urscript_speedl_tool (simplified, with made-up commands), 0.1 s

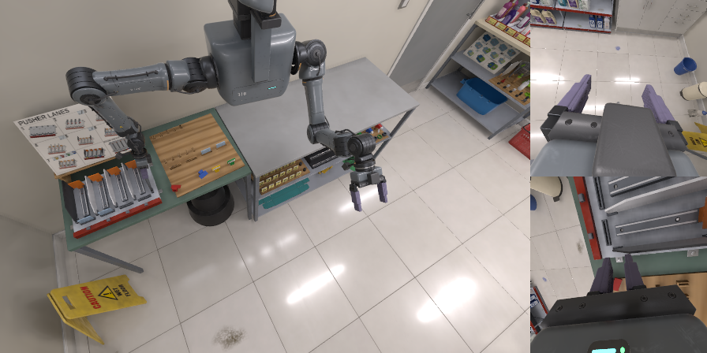R -582 1083 619, -11 94 -32, -48 23 85, 24. L 402 749 331, 26 62 -74, -94 0 -33, 94. Base. Camera 2075, 4 87 50, 100 -4 0

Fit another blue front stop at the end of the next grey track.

right: speedl(in_tool([-0.238, 0.050, -0.053, -0.02, -0.03, -0.06]), a=5)
right: rq_move(190)
left: speedl(in_tool([0.000, 0.000, 0.000, 0.00, 0.00, 0.00]), a=5)
left: rq_move(0)
set_base([0.000, 0.000, 0.00])
